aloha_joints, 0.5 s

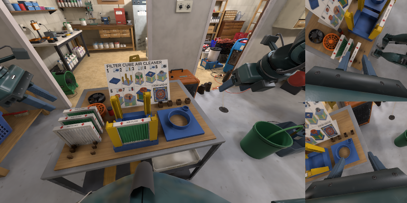R joints 89 80 -63 130 -100 89 50, 421 -319 328, 55 -1 -83, -1 -100 1, 70. L joints -16 104 28 115 -62 72 -41, 405 318 308, 24 -35 -90, -93 -35 -11, 37. Torso joints 414. Base. Head -4 41. Camera 113 -6 550, 75 -5 -66, -7 -100 0
[-0.275, 1.809, 0.493, 2.005, -1.083, 1.262, -0.715, 0.33, 1.554, 1.391, -1.108, 2.272, -1.738, 1.546, 0.865, 0.63, 0.414, 0.000, 0.000, 0.000, -0.067, 0.720]

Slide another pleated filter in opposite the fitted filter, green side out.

[0.070, 1.573, 0.176, 1.911, -1.177, 1.445, -0.849, 0.33, 1.544, 1.388, -1.092, 2.271, -1.737, 1.553, 0.865, 0.63, 0.413, 0.000, 0.000, 0.000, -0.067, 0.720]
